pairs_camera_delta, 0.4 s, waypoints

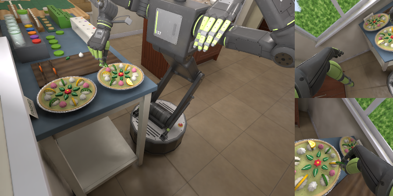R -200 -164 721, -9 74 66, -29 62 -73, 0, tips 15 39 124, 17 55 125, 7 45 63, -10 42 56, -22 41 51. L 194 -188 515, -8 73 68, 69 -45 57, 96, tips 15 12 123, 21 -106 124, 4 -106 125, -13 -107 122, -28 -104 102. Base. Camera 1339, 8 -73 -68

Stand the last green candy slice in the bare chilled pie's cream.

R: position x=+112 y=+4 z=+12 rotation rx=+0.7 ry=-10.1 rz=-9.6 thumb thumb_x=+2 thumb_y=+10 thumb_z=-3 index index_x=+2 index_y=-11 index_z=-4 middle middle_x=+0 middle_y=+0 middle_z=+0 ring ring_x=+0 ring_y=+0 ring_z=+0 little little_x=+0 little_y=+0 little_z=+0 | L: position x=+0 y=+0 z=+0 rotation rx=+0.0 ry=+0.0 rz=+0.0
